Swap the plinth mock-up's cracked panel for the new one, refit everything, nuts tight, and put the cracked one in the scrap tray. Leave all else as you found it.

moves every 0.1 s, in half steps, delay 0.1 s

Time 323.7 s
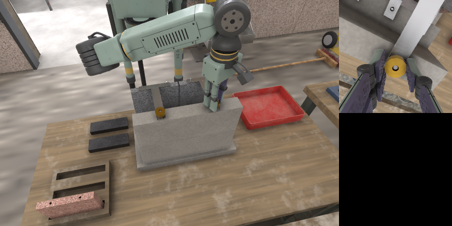C548 R532605355500600500572500569027e451577374

R502500499500392500500e501498502
R502500499500390500500
R502500499500390500500e500490504
R500500500500392500500
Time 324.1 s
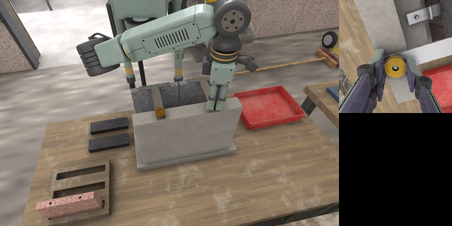C548 R532605355500600500504500600027e451578374

R500500500500390500500e498496501
R500500500500390500500e500500500
R500500500500390500500e497494504
R500500500500388500500e500500500
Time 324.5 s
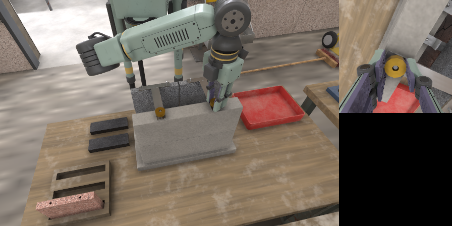C548 R532605355500600500433500574027e451577374

R501500502500390500500e499494503
R501500502500390500500e498500501
R500500500500392500500e501506497
R500500500500390500500e500502500
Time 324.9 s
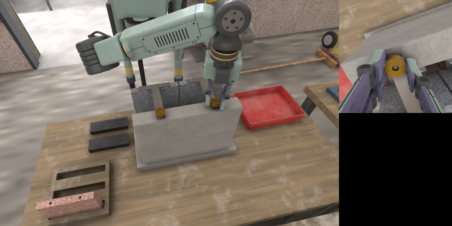C548 R533605355500600500400500506027e451577374

R500500500500394500500e500502500
R500500500500416500500e497492504
R500500500500438500510e496490505
R500500500500468500500
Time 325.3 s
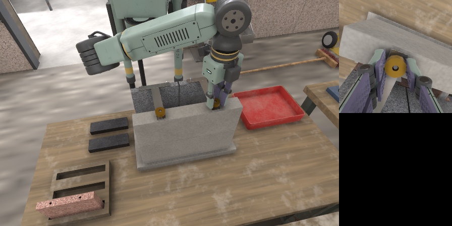C548 R533605355500600500418500442027e451577374

hold
hold
R500500500500508500500
R500500500500544500500
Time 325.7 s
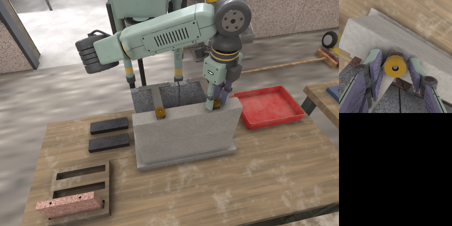C548 R533605355500600500424500435037e451576374

R500500500500582500500
R500498500500604500500
R500500500500608500500
R498500501500608500500e495482512
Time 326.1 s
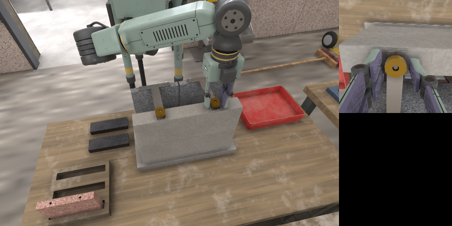C548 R533605355500600500401500487037e450572377

R500500500499610498500
R500500500499608498500e498500501
R500500500500608500500e499504498
R500500500500610500500e502508495
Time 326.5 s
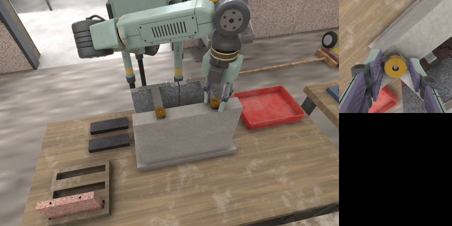C548 R532605355500600500420500560037e449568379

R500500500500610500500e501498502
R501500502500610500500e500500500
R500500500500608500500e499496503
R500500500500610500500e500500500
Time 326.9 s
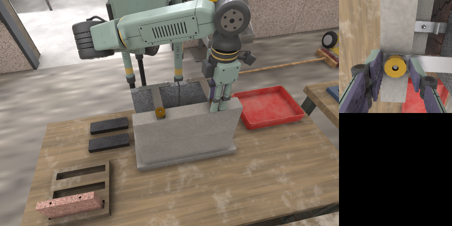C548 R533605355500600500486500599037e449569379

R500500500500608500500e499506498
R500500500499608498500e499502498
R500500500499608498500e497500499
R500500500500610500500e499496503
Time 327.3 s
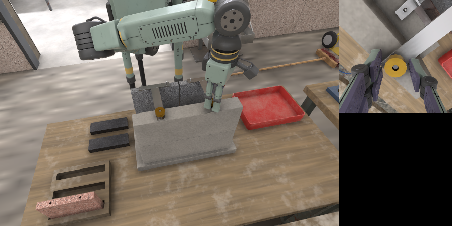C548 R532605355500600500559500581037e449569379

R500500500500612500500e501498502
R500500500500610500500e501498502
R500500500500610500500e500506496
R500500500500608500500e500498500
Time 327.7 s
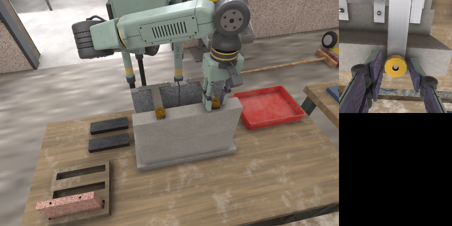C548 R532605355500600500599500515037e449568379

R502500499500608500500e500502500
R500500500500610500500e498494505
R500500500500608500500e500502500
R500500500500608500500e497494504
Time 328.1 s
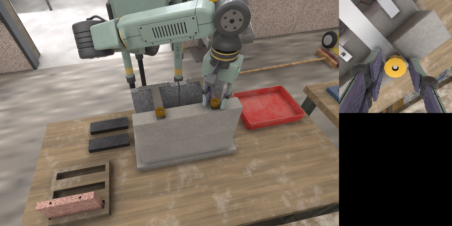C548 R532605355500600500581500441037e449568379

R500500500500604500500e497494504
R500500500500586500500e498498501
R500500500500560500500
R500500500500534500500
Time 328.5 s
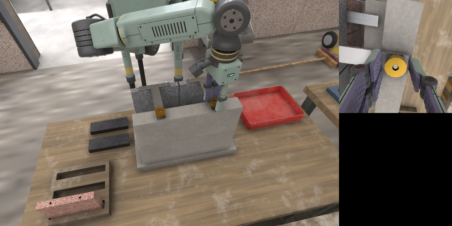C548 R533605355500600500528500404037e449568379

hold
hold
R500500500500498500463
hold
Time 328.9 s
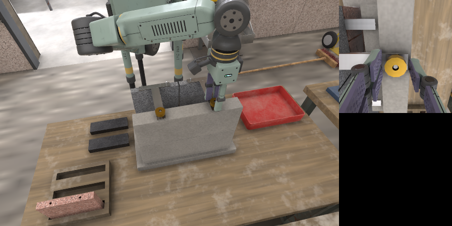C548 R532605355500600500518500402037e449567380

R500500500
hold
hold
hold
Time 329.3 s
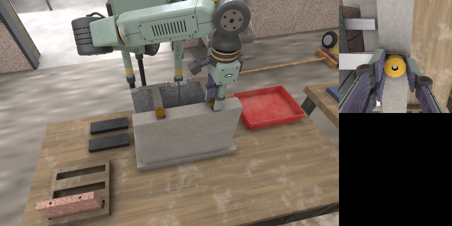C548 R533605355500600500519500402028e449567380

hold
hold
hold
hold
R501500502500458500500
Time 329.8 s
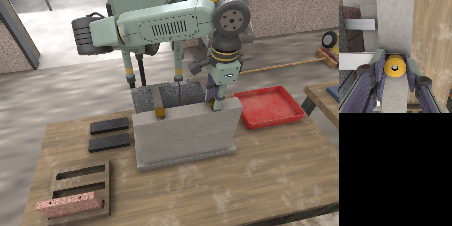C548 R533605355500600500519500402027e449567380

R501500502500414500500e504538478
R501500502500392500500
R498500501500392500500
R498500501500390500500
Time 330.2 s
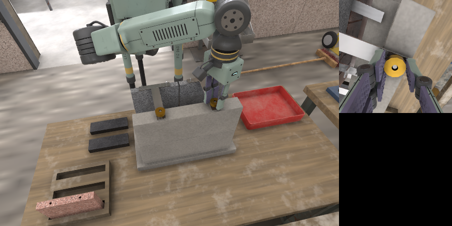C548 R533605355500600499562500421027e450572377

R498500501500390500500e505522488
R498500501500390500500e503512494
R498500501500388500500e500500500
R498500501500390500500e500498500
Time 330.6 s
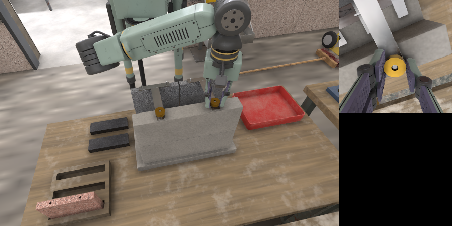C548 R533605355500600500599500488027e451577374

R498500501500390500500e503504496
R500500500500392500500e502500499
R499500498500390500500e502500499
R499500498498392501500e499496503
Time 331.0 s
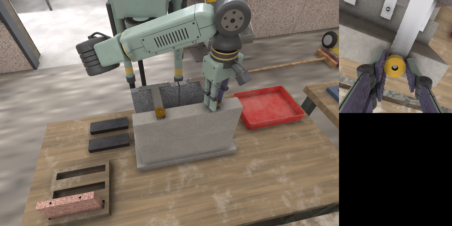C548 R533605355501600500579500561027e451577374

R499500498498392501500
R499500498500390500500e501498502
R499500498500390500500
R499500498498390501500e497492504
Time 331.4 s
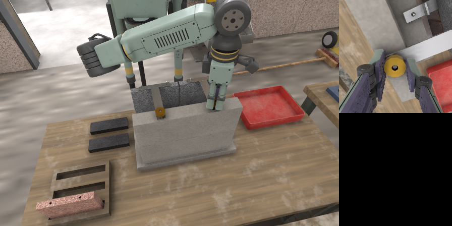C548 R533605355500600500514500599027e451578374

R499500498498390501500e500498500
R501500497500392500500e499494503
R501500497500392500500e500500500
R502500499499390498500e496498502
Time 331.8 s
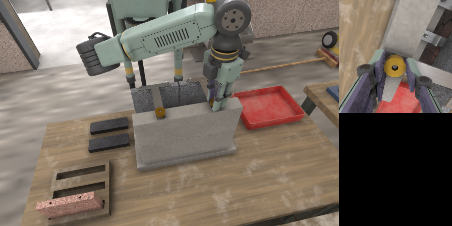C548 R532605355500600500440499580027e451577374

R502500499499390498500e498500501
R502500499500392500500e499494503
R502500499500392500500e498498501
R502500499499392498500e499506498
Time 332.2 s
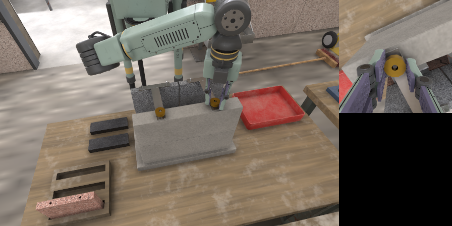C548 R532605355500600500401500514027e451577374

R502500499499394498500e498500501
R502500499500414500500
R502500499500438500500
R501500502499468498500
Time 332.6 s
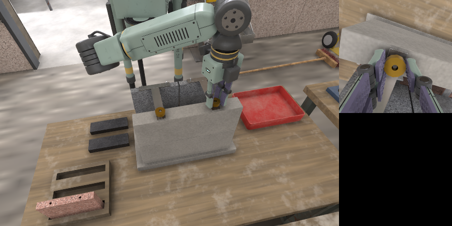C548 R532605355500600500416500446027e451577374

hold
hold
R503500501500500500514
hold
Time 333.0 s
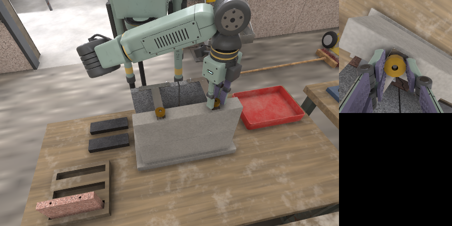C548 R532605355500600499424500435027e451578373

R500500500
hold
R500498500502504499500
R501482502502514499500
